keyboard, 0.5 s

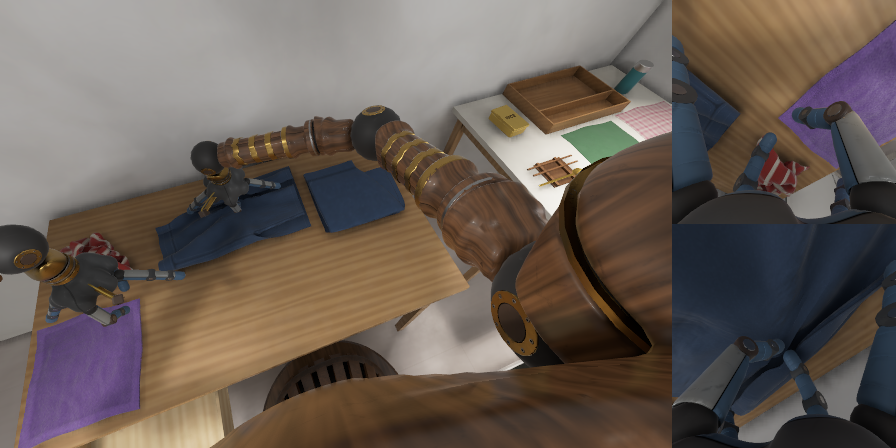R -338 797 568, -9 97 24, -34 -26 90, 5, tips 0 -13 179, 146 0 157, 0 12 179, -146 0 157. L -531 710 205, 0 100 0, 36 0 -93, 40, tips 0 30 179, 146 0 157, 0 -30 179, -146 0 157. Base. Head -21 59. Camera 1594, 0 86 51, 100 0 0

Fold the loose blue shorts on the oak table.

R> a13 r1 w36 x1 thumb 0 1 0
